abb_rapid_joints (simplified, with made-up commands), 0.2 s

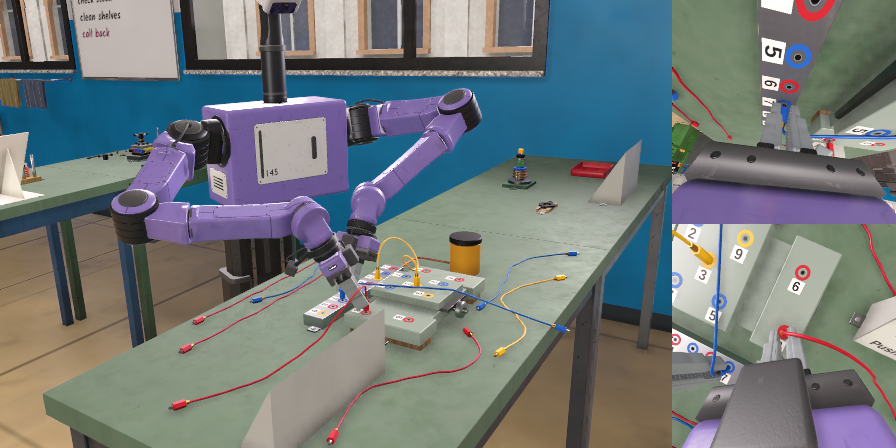R joints 63 45 101 110 -94 -69 24, 502 -52 75, 26 43 -86, 86 -51 0, 12. L joints 104 29 52 125 -114 -39 57, 381 -12 54, 20 -46 -86, 91 41 0, 12. Torso joints 833. Base. Camera 1517 -715 605, -82 49 -29, 52 85 -3
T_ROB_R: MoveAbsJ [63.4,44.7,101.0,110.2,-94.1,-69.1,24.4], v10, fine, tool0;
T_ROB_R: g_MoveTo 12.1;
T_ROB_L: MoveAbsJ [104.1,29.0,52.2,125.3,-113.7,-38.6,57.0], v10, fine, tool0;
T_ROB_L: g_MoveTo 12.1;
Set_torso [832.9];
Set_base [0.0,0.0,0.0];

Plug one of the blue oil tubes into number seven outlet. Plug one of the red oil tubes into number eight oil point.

T_ROB_R: MoveAbsJ [62.7,44.5,100.5,109.0,-94.8,-67.9,23.2], v40, fine, tool0;
T_ROB_R: g_MoveTo 0.2;
T_ROB_L: MoveAbsJ [102.5,28.2,51.9,123.9,-114.8,-38.3,57.2], v40, fine, tool0;
T_ROB_L: g_MoveTo 0.1;
